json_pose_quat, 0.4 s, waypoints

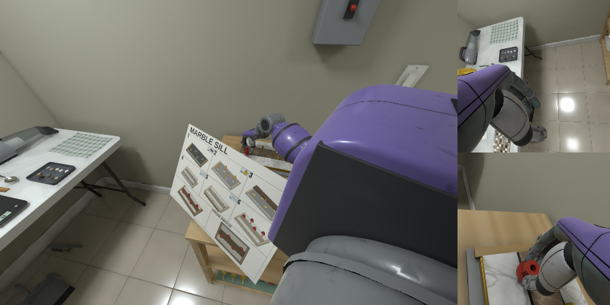R 439 -565 53, -1 0 -100, 96 -28 -1, 17, tips 14 31 124, 24 63 126, 6 62 125, -10 40 62. L 558 293 503, -37 21 -91, -79 44 42, 30, tips 15 -24 125, 23 -69 125, 6 -69 125, -10 -40 66. Base. Head -49 41. Camera 122 -63 548, 50 -56 -66, -75 -66 0
{"right": {"position": [0.439, -0.565, 0.053], "rotation": [0.001, -0.800, -0.601, 0.004], "gripper": 0.017, "thumb": [0.014, 0.031, 0.124], "index": [0.024, 0.063, 0.126], "middle": [0.006, 0.062, 0.125], "ring": [-0.010, 0.040, 0.062]}, "left": {"position": [0.558, 0.293, 0.503], "rotation": [0.109, 0.495, -0.842, -0.186], "gripper": 0.030, "thumb": [0.015, -0.024, 0.125], "index": [0.023, -0.069, 0.125], "middle": [0.006, -0.069, 0.125], "ring": [-0.010, -0.040, 0.066]}, "base": [0.000, 0.000, 0.000], "head": [-0.847, 0.721]}

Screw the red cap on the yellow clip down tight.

{"right": {"position": [0.440, -0.565, 0.052], "rotation": [-0.003, -0.882, -0.472, -0.001], "gripper": 0.002, "thumb": [0.018, 0.044, 0.120], "index": [0.023, 0.054, 0.124], "middle": [0.006, 0.057, 0.123], "ring": [-0.010, 0.041, 0.057]}, "left": {"position": [0.559, 0.292, 0.503], "middle": [0.006, -0.069, 0.126]}, "head": [-0.845, 0.721]}
